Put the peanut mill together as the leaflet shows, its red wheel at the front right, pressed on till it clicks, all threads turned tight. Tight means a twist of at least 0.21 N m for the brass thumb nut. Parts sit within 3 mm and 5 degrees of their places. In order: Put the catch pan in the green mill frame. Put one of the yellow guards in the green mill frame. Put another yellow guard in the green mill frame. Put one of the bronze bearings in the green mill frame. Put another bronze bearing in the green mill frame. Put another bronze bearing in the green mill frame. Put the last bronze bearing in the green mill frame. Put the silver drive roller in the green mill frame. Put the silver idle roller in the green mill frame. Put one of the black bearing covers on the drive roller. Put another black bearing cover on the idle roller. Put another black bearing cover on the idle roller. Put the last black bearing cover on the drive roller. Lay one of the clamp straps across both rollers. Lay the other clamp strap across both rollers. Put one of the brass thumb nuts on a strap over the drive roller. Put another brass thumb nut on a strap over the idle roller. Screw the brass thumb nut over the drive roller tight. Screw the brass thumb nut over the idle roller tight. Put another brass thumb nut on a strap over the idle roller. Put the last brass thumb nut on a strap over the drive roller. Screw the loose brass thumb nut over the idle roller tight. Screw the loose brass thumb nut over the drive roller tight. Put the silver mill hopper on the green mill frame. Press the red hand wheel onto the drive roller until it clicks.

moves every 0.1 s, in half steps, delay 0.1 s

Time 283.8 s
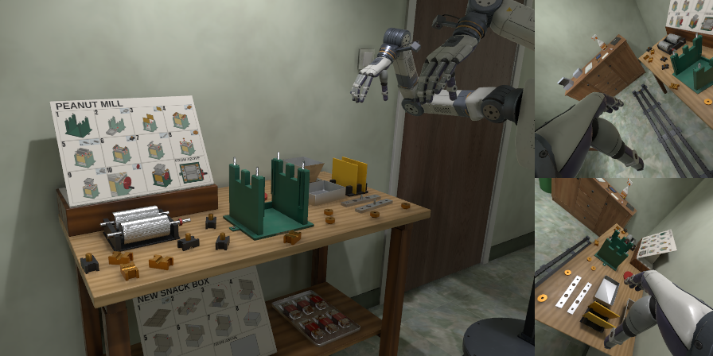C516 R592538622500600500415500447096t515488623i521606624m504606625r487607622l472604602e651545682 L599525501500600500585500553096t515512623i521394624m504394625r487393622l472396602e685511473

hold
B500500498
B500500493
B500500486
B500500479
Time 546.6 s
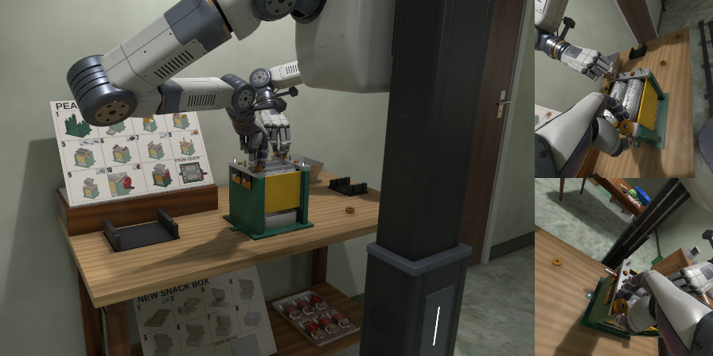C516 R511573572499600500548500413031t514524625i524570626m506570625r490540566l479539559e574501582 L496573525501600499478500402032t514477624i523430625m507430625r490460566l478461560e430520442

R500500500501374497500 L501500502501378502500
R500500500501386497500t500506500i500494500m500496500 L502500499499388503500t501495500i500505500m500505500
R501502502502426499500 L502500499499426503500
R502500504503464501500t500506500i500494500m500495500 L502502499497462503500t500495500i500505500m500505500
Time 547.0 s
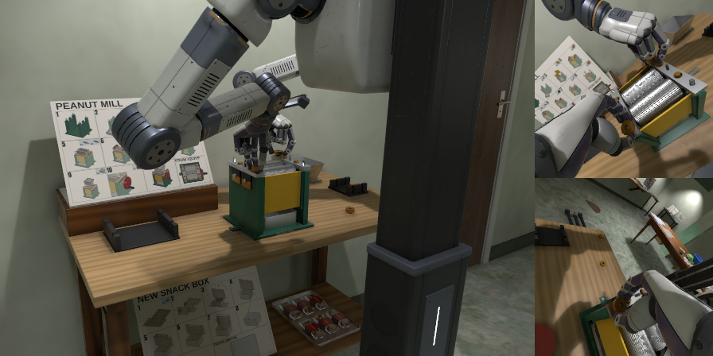C516 R511573572500600499597500477025t515526625i524566626m506566625r490540566l479539559e560496578 L496573525501600501556500417025t515474624i523433626m507434625r490460566l478461560e451542446

R501500502502488499500t500500499i500494499m500495500 Lt500501500i500506500m500505500
R500502500i500498499m500495500 Lt500499500i500501500m500501500
Rt501509498i499497499m500499499 Lt501492498i500503499m499503499r500500499l500500499
Rt501517496i499495499m500497498r500500498l500501498 Lt502483496i499506498m499505498r500500497l501500497
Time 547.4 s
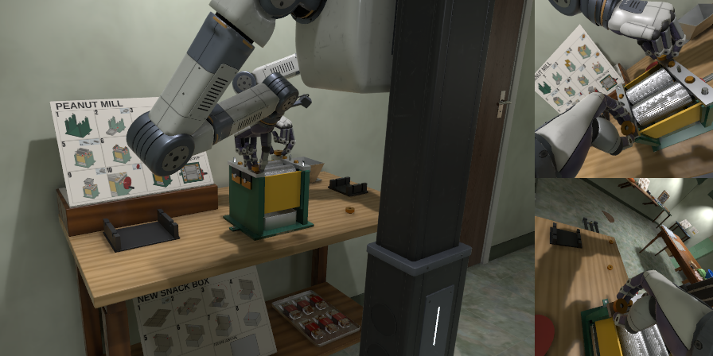C516 R512573572500600500598500482023t515525624i524563625m506563626r490540566l479539559e560496578 L496573525500600500560500420024t515474625i524435626m507435626r490460566l478461560e453544447

Rt502519495i499493498m500495497r500500497l501500497 L500502500500502500500t502480494i499509497m499508496
R500500500500534500500t501516496r500500497l501500497e505504502 L498502501500534500500t502482495r500500497l501499497
R500500500500580500500t501517495m499493497r500500497l501500498 L498502501500578500500t502482495i498510497m500509497r500500497l501499497
R501500502500614500500t501518495i498492498r500500497l500500498 L498500501500608500500
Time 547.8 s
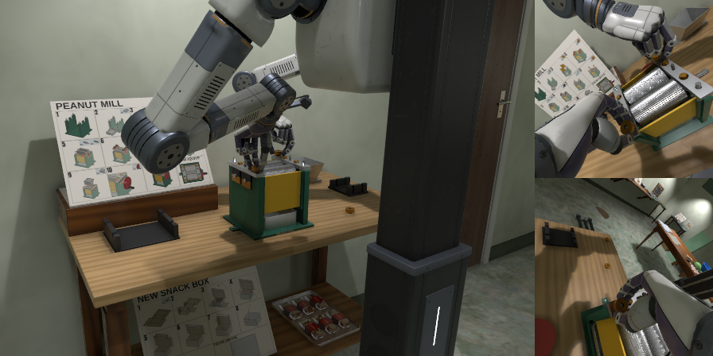C516 R511573572500600500595500468021t515528624i524563625m507564625r490540563l479539556e560496578 L496573525500600500548500412020t515471624i524436625m505436624r490460562l479461556e451542446

R501500502500624500500t502519495m499492497r500500497l500500498e564520520 L497500499500620500500r500500497l500500498
R503500501500622500500t503520494i498491497r500500497l500500498 L499502498499618498500t500481494m500507497l500500498
R502500499501616502500r500501497l500501498 L499502498499614498500r500499497l500500498
R502500499499610503500l500501498e598512522 L499502498501608497500
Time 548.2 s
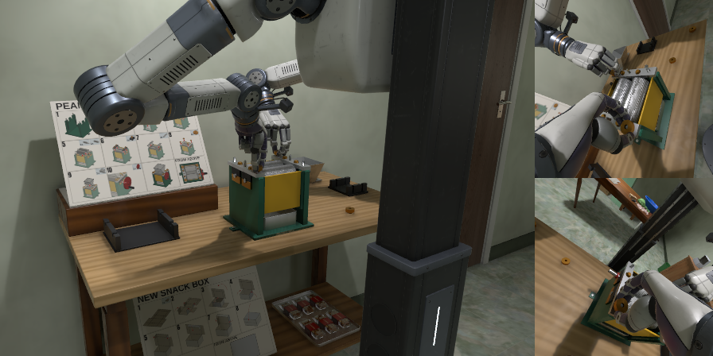C516 R511573572501600501531500405020t514528624i524563625m506564625r490540559l479540553e575502582 L496573525499600499462499408020t515471624i523436625m505436625r491460558l479460553e430520443

R502500499499602503500r500501498l500501498 L497500499501600497500
R502500499500598500500 L497500499501594497500t501483495m501509497r499499499l500499499e469430562
R502500499500596500500 L498500501499594498500
R502500499501596502500m500491496r499501499l500501499e590494505 L496500502499592498500
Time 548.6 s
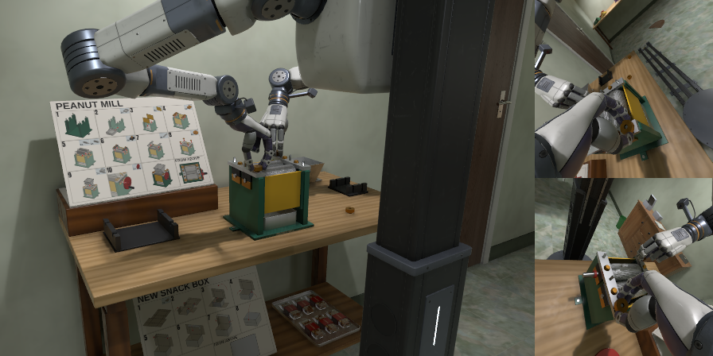C516 R512574572501600500471501404020t514529624i524563625m506564625r491541557l479541552e589503584 L496573525500600500417500444020t515470624i524435625m506435625r490459557l479460552e424509450

R502498499501594502500 L498500501500592500500i499511497r500499499l500499499
R502498499501590502500 L498500501500588500500
R502500499501584502500r500502499 L498500501500584500500
R502500499501582502500 L498500501498580501500
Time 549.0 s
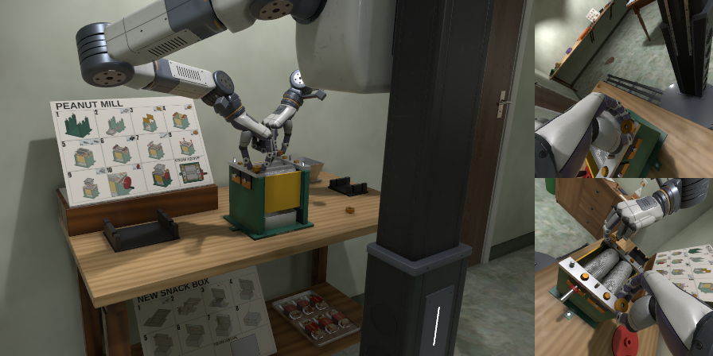C516 R512574572501600500416501446020t514529624i524563625m506565625r490542556l478542551e607501585 L496573525500600501400500509020t515470624i525435626m507435625r490458556l478458551e426506467

R502500499501578502500e542502492 L497500499498578501500
R501498497501576502500e542540477 L497500499498576501500
R500498496500576500500e539578460 L498500501500574500500
R501498497502584499500e528600446 L498500501501582502500
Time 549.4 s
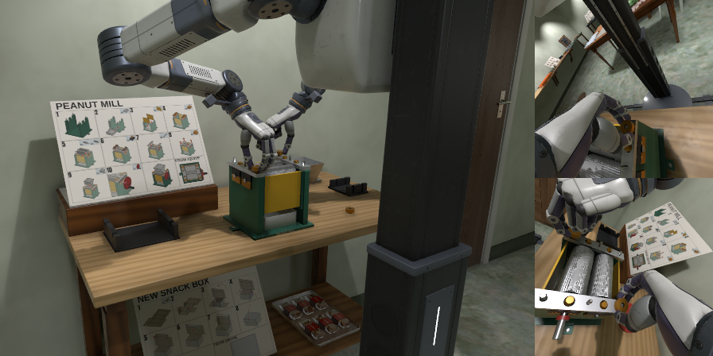C516 R512574572500600499400500497020t514529624i524563625m506565625r490543556l478542551e615507581 L496573525501600500418500558020t514470624i525436626m507435625r490458556l478458551e431506480

R501498497502596499500t504517495 L497500499501592502500t501484495r500499500
R502498499503582501500t502508498i499495499m500495498 L498500501499580503500t501492498i499505499m500505498
R500498500503550501500t500499500i500499500m500499500 L498500501499548503500t501500500i500499500m500499500r500501500
R499498498504498500500t500497500i500502500m500502500 L498500501498498501500t500502500i500497500m500498500r500501500
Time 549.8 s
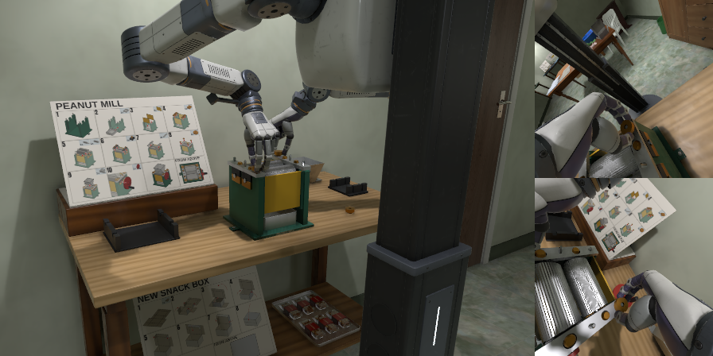C516 R512574572499600499412500548022t514529624i524565626m506566625r490543556l478542551e616521573 L496573525500600500457500590022t515471624i525435626m507434626r490458556l478458551e438504491

R501500497504446498500t500496500i500504500m500504500 L497500499500448500500t500504500i500496500m500496500e475500465
R501500497502414499500t500496500 L497500499500418500500t500504500i500496500m500496500
R498498501500410500500e490412551 L497500499500414500500
R498498501500418500500i500502500m500500499r500499501l500499501e471402553 L500500500500420500500m500499500r500502502l501502502
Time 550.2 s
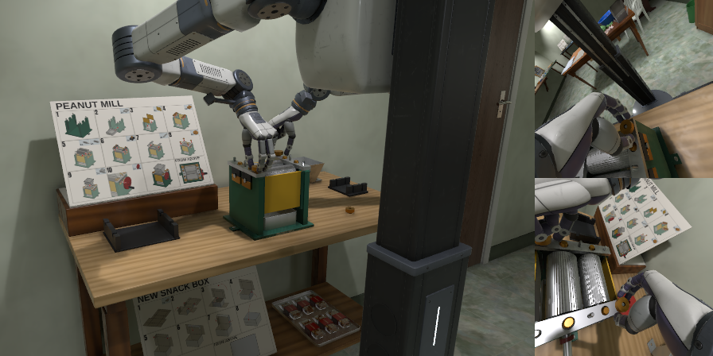C516 R512574571500600500400500504030t514524624i524568626m506570625r490543556l478542551e617511579 L496573525500600500423500563030t514475624i525430626m507430626r490458556l478458551e432505482

R500498504500424500500m500499500r500499502e461408546 L500500500500424500500i499500500r500501506l500502505
R502500504500424500500t501500500r500498506l501498505 L502500499502426499500r500501505l501502505
R500498504501422502500r500500505l501498505 L501500497502426499500l500501503
R498498501498420501500r500499503l500499503 L499498498502426499500r500500502l500500502
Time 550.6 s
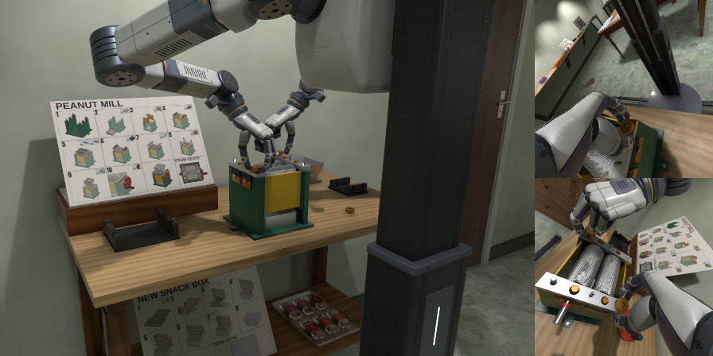C516 R512574572501600500409501459031t514524624i524570626m506569625r490541560l478540554e611500585 L496573525500600500403500522031t514476624i524430626m507429626r490460561l479461556e428506472

R497498499500414500500m500501500r500500502l500500502 L499500498500420500500r500500502l500500502e479492435
R499502498500402500500r500500502l500500502 L500500500500408500500r500500502
R497502499500396500500r500500503l501499502 L502500499502400499500r500500502l501500502e499528415
R497500499500392500500l501500502 L504500498502398499500r500500502e521570401
